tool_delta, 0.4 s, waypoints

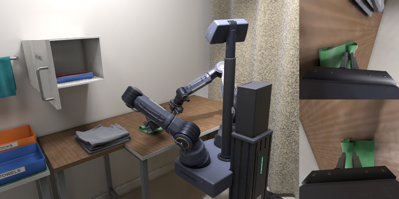R 133 606 1607, -30 85 42, 50 52 -70, 21. L -54 637 1484, -45 64 62, -37 -77 52, 7. Base. Camera 665, -2 28 96, 100 6 0

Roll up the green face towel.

R499487499468500500510 L500500500500500500499 B500500500
